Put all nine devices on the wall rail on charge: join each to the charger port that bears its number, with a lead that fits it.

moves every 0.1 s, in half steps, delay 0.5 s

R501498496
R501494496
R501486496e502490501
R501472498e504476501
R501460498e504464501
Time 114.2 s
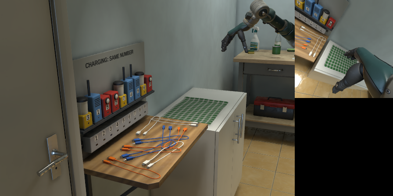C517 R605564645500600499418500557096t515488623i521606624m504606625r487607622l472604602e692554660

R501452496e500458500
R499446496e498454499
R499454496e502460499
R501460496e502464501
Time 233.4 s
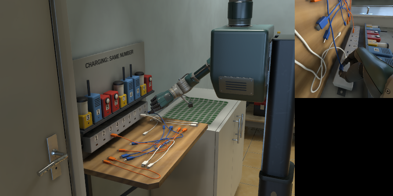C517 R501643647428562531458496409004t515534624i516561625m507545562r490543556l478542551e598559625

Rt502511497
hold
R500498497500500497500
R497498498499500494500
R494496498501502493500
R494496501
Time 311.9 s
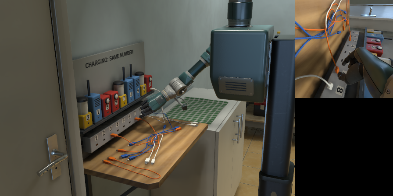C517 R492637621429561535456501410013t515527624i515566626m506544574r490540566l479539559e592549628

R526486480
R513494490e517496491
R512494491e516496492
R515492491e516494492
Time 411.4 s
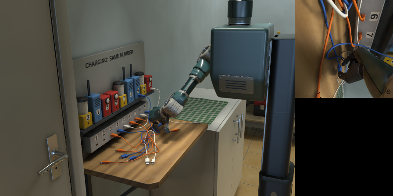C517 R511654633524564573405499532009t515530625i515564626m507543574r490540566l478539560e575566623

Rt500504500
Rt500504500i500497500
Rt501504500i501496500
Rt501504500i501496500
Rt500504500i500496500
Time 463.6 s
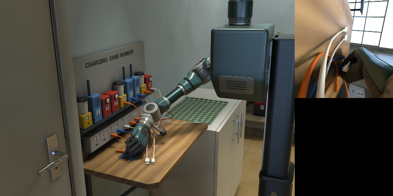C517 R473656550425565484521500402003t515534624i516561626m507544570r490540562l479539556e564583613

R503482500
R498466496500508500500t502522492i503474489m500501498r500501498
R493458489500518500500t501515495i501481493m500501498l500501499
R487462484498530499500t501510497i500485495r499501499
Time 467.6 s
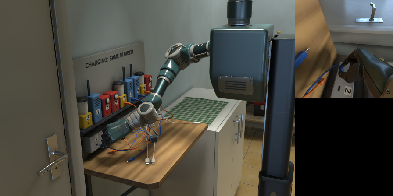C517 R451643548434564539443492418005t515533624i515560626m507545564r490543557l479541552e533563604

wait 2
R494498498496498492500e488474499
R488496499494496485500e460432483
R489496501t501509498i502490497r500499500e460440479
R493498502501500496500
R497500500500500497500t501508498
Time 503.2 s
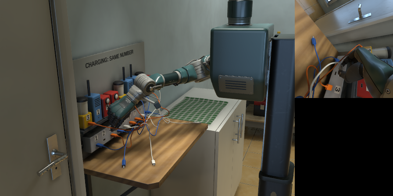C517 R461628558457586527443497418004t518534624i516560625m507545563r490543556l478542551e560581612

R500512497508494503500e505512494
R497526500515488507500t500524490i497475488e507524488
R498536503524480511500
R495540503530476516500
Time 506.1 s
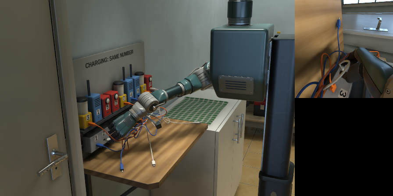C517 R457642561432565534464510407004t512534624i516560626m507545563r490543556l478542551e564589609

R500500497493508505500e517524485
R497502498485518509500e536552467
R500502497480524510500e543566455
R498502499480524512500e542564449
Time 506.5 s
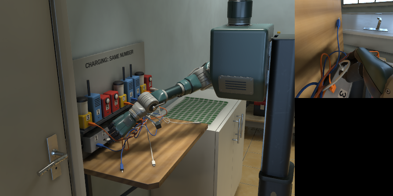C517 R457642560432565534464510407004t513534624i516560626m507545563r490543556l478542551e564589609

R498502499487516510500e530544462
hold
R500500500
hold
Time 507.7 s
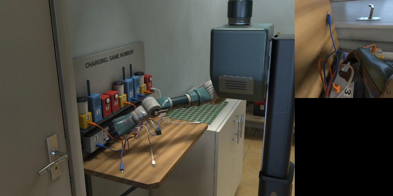C517 R456643561433565535449493414004t514534624i517560626m507545563r490543556l478542551e574603598

R496500499503498500500e495502496
Re497500498
hold
R498500499
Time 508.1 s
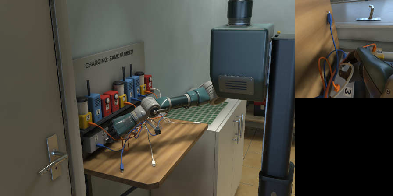C517 R455643562433566534450494414004t514533624i517560626m507545563r490543556l478542551e573604597

hold
Rt501514496i501485495
R497500500501502498500t502522492i503478491r500500501
R496498499502502497500t503525490i504475489
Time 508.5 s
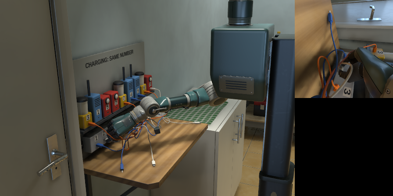C517 R455643562432565534451495413004t515533624i517560626m507545563r490543556l478542551e573604597

R497498500504502498500i505474489r500501500
Rt503525490
hold
R497500500
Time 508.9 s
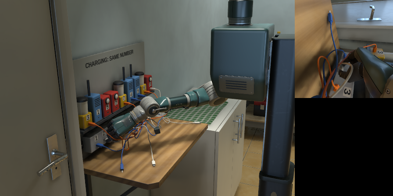C517 R455643562433565534451495413004t515533624i516560626m507545563r490543556l478542551e573604596

Rt503527489i505472487
R496500502t505537482i508463480
R493498505t505538481i508462479
R491498505i507462478
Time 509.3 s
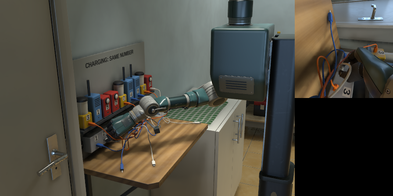C517 R455643562434566536450497413004t515534624i516560626m507545563r490543556l478542551e572605596

R488500509
R487500510
R487498510t505538480
R486498512
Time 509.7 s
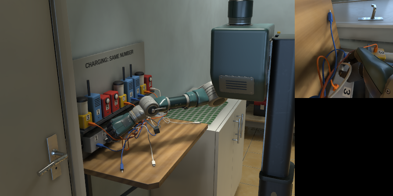C517 R455643562434566536450497413003t515534624i516559626m507545563r490543556l478542551e572605596

R483500512
R482500514
R483500512
hold
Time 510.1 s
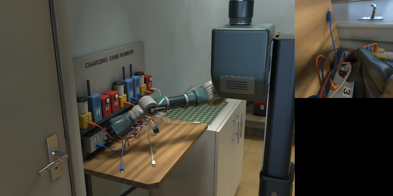C517 R454643562434566535450497413003t515535624i516560626m507545563r490543556l478542551e571604596

hold
R493500505
R503500500t504537482
R503500500t503528488i505471486m500500502r500499502l500499501
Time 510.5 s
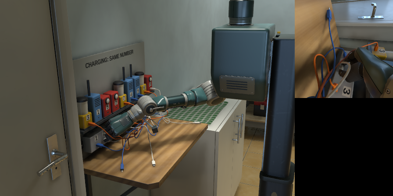C517 R453643563434566535450497413003t515535624i516560626m507545563r490543556l478542551e570604596

Rt501509497i501490496m500499504r500499503l500499503
R500498500t501494500i499505499m499499509r500498508l501497506
Rt501492500i500506499m500499505r500498507l501498507
Rt501492501i499506500m500500503
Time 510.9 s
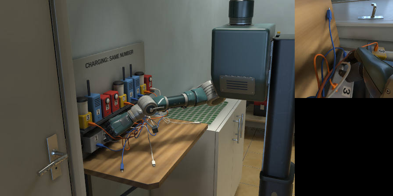C517 R453643563434566536450497413003t515535624i516560626m507545563r490543556l478542551e571604596

Rt500495500i499505500m500500502r500499503
Rt500499500i499502500
Ri500499500m500500502
Rt500501500m500500502
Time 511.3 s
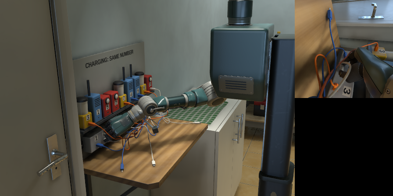C517 R453643563434566536450497414008t515531624i516564625m506544570r490541563l479539557e571604596

hold
hold
R507494495
R513488490
R521480486e515498507
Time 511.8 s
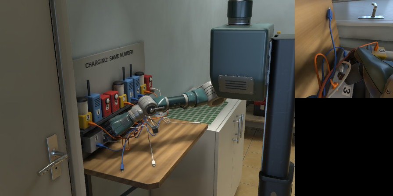C517 R453643563434566536450497414014t515527624i515567625m507544573r490540566l479539559e571605596

R528472484e518498509
R529460482e518496509
R529448482e514492511
R529434482498496496500
R529424482496492489500
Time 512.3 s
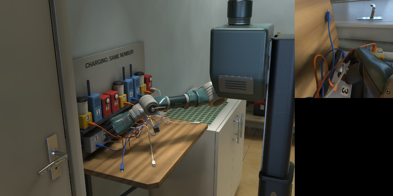C517 R455641562434566536450497414013t515527624i515566625m507544574r490540566l479539559e572605596

R529420479493484479500
R533426475489476471500e462436552
R537438463489472466500e454438543
R541452454490472464500
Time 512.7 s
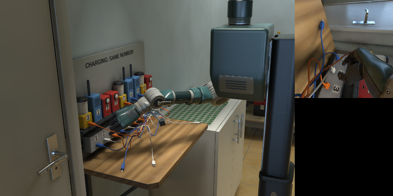C517 R461632559434566536450497413013t515527624i515566625m507544574r490540566l479539559e576604597

R542466447493476467500
R539476444495480473500
R531488454498488483500
R522496469497494490500
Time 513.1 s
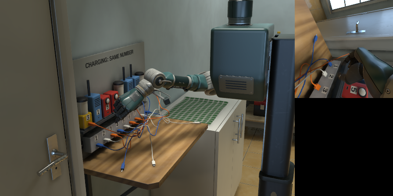C517 R468616554441578523462498408013t515527624i515566625m507544574r490540566l479539559e572595606

R511498483
hold
hold
hold
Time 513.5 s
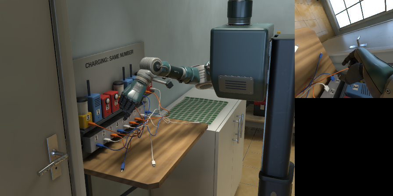C517 R477610543457589511477500403013t515527624i515566625m507544574r490540566l479539559e562588608

R506516479503486502500t500498500i500502500
R510534462505472504500
R509548456505460507500
R508552461507450508500
R504552470507444511500
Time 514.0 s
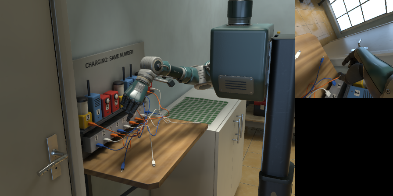C517 R479610540459591509478500402013t515527624i515566625m507544574r490540566l479539559e561588608

R499550479506444512500
R495550483503446512500
R491550488503444512500
R486552492503444512500
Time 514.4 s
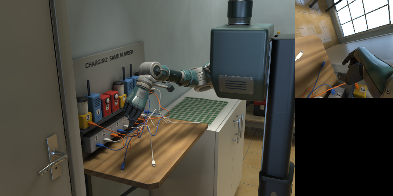C517 R480616534455589504496502400016t515525624i515568625m507544574r490540566l479539559e560590605

R482556494501446511500
R478562498499450512500
R476562501497456510500
R479550504499472507500
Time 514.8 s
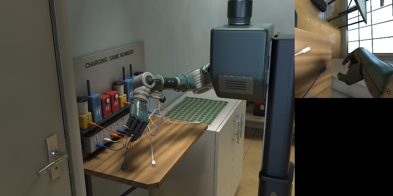C517 R480627528450585487536508407016t515525624i515568625m507544574r490540566l479539559e556592603

R483536505502488504500
R493518502502496501500
R498504499
hold
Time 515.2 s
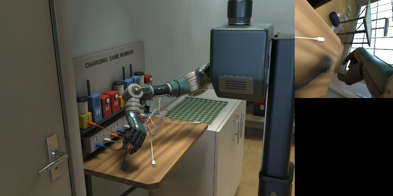C517 R476640527451581467569513429016t515525624i515568625m507544574r490540566l479539559e550593597

hold
R495514496497504500500
R492528497494506498500
R494530498
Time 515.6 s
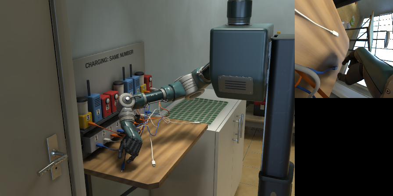C517 R473648528454579460578514439016t515525624i515568625m507544574r490540566l479539559e546595593

R497524498
R501516496
R502512497
hold
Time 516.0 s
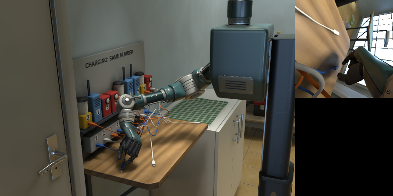C517 R472650528454579460577513437016t515525624i515568625m507544574r490540566l479539559e546595592

hold
Rt500503500i500498500
Rt500505500i500496500
Rt500505500
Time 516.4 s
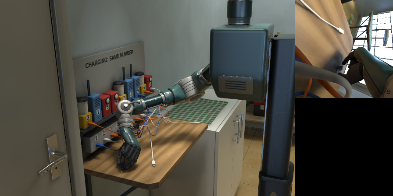C517 R471655527454579459576512436016t515525624i515568625m507544574r490540566l479539559e545597590

Rt500504500i500495500
Rt500504500i500496500
Ri500495500
Rt500504500i501495500
Rt500504500i501495500
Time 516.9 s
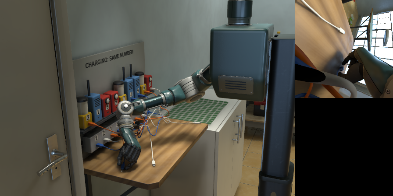C517 R471655527454579459576512436013t515528624i515567625m507544574r490540566l479539559e546597590

Rt500501500i500498500
Rt501509497i501490497m500500499r500500499l500500499
Rt502518493i503482492m500500497r500500497l501500498
Rt502520492i504480491l501500497
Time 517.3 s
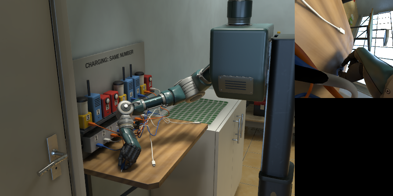C517 R471655528454579460576512436006t515532624i515562625m507544574r490540566l479539559e546597590

Rt501512496i502488495m500500497r500500497
Rt500508497i501491496m500500497r500500497l501500497
Rm500500497r500500497
Ri501490497m500500497r500500497l500500498
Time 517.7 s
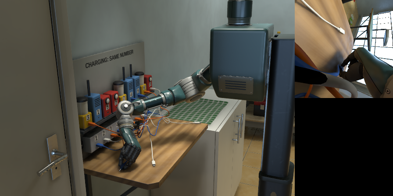C517 R471655528454579459576512436002t515534624i516559626m506544574r490540566l479539559e546597590

Rt501509497i501491497m500500497r500500497l500500498
hold
Rm500500497r500501498l500501498e489480514
Re479460527
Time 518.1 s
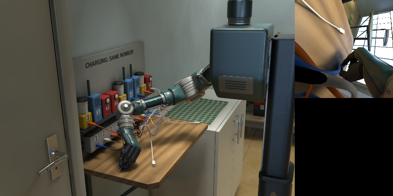C517 R471655527454579459576512436000t515536624i516558625m507544570r490540562l479539556e546597590

Re475452529
Rm500501498r499501499l500501499e473452525
R502500497e473450522
R502500497e472450516
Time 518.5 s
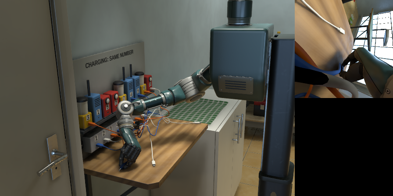C517 R471655528454579460576512436001t515535623i516558625m507544566r490540559l479539553e546597590

Rr500502499l500501499e471452511
Re471452508
R502500497e469450504
Re470454499
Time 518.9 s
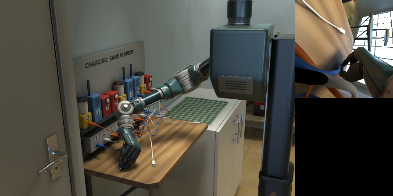C517 R471655528454579460576512436001t515535623i516558625m507545564r490541557l479540552e541588596

R501498498e472458496
R503482500e485464503
R504462498e494464511
R511448499498498506500
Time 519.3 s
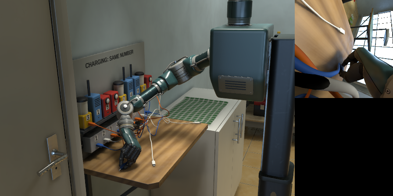C517 R471655527453579460576512436001t515535623i516558625m507545563r490542556l478541551e534577598

R520440498493494515500
R523438500481506521500t502511497i502488496
R520440503470526522500t502514496i502486495
R515448507464538517500t502516494i503483493
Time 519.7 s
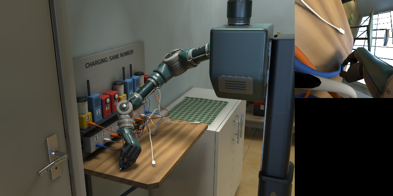C517 R471654528453579460576512436001t515535623i516558625m507545563r490543556l478542550e529567599

R509456507463544512500t502518493i503481492
R504462508467548507500t502520492i504479491
R500462510470552502500t502521491i504477489
R496462512474554497500i504477490
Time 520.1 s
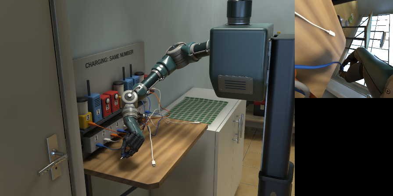C517 R474640528443568454572515432001t516536624i516558625m507545563r490543556l478542550e541563610

R493464515478554495500
R490464515484556495500
R486464514489556491500
R480466515496556489500t505520492i502477489e462446506
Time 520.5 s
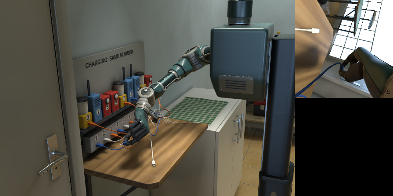C517 R476631530426554460548502413000t516537623i516558625m507545563r490543556l478542550e555568616

R476472517504556485500e438438495
R472480519516554482500e418434481
R466484521528550481500e406436467
R457488525530542485500e413446459
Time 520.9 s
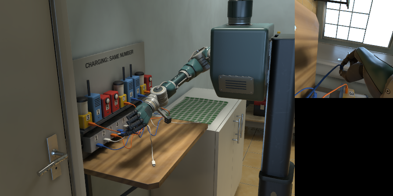C517 R473622536416552489504485401000t514537623i519558625m507545563r490543556l478542550e562566620

R449490529527534491500e430458463
R452494526518522496500e455478473
R462496519509512502500e483504486
R479496511505506504500t500516494i503483493
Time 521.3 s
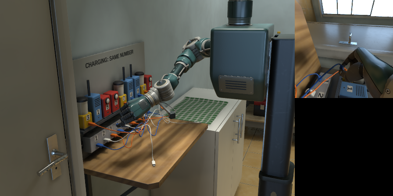C517 R468617541422560520467489406000t517537623i516557625m507545563r490543556l478542550e551556618

Rt500508497i502490496r500501499
Rt500507498i502491497
hold
hold
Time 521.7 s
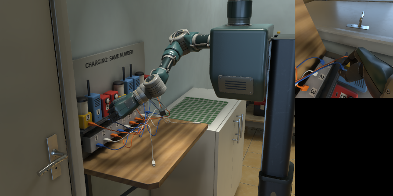C517 R459615548436559549445509417000t517536623i516557625m507545563r490543556l478542550e536547611

Rt500510497
hold
hold
R494496501498494496500
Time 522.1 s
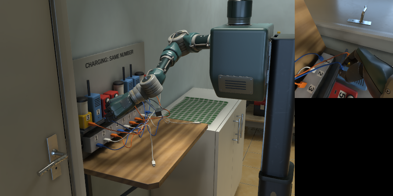C517 R456615550436557552442509419001t517535624i516558625m507545563r490543555l478542550e536548610

R485492506496486492500
R485490506496486492500t500510497i501488496
R493494502498492496500
R500498497t500509497i501490496
